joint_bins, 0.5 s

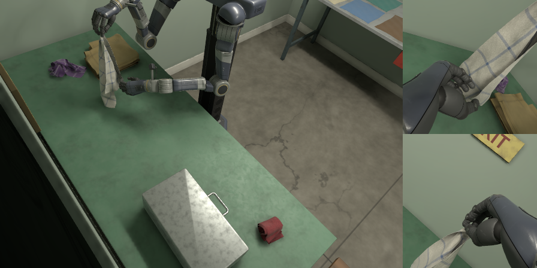R joints -2 43 0 117 17 -89 -6, 550 -116 1213, 55 20 -81, 76 27 59, 0, tips 16 50 120, 23 55 124, 3 56 124, -13 52 122, -28 54 110. L joints 33 14 -51 90 63 -44 21, 504 -43 964, -5 -92 -39, -100 6 0, 22, tips 15 -30 124, 21 -67 125, 4 -68 125, -13 -66 121, -27 -68 110. Torso joints 636. Base. Camera 992 990 2041, -44 -40 -80, -77 64 10

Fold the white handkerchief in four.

128 128 128 128 128 128 128 0 128 128 128 128 128 128 128 128 128 128 128 128 128 128 128 114 131 125 124 118 142 141 61 128 134 129 128 127 128 128 128 128 128 128 128 128 128 128 128 128 128 128
